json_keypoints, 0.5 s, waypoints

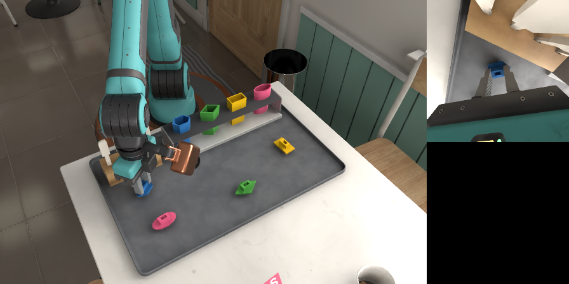R 525 -331 29, 1 0 -100, -54 84 0, 25. Camera 1082 -497 770, -56 38 -73, 57 82 -2
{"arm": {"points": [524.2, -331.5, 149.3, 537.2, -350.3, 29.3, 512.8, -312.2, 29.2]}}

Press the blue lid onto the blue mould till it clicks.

{"arm": {"points": [515.8, -309.8, 209.8, 523.2, -326.7, 89.8, 509.5, -292.4, 89.8]}}
